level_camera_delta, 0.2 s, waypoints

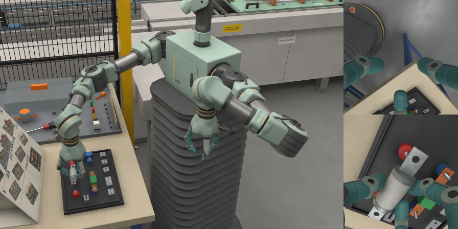R -336 1086 1214, 1 100 1, 97 -1 25, 25, tips 0 -28 147, 12 10 145, -15 10 144. L 124 868 1084, 0 100 0, 9 0 -100, 47, tips 0 32 146, 27 -16 146, -27 -16 147. Base. Camera 2027, 1 56 83, 100 -3 0

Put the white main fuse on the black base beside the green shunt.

R502523488499500501485t500510496i497490497m500496499 L500500500500500500501t500500500i501500501m500500500 B500500500
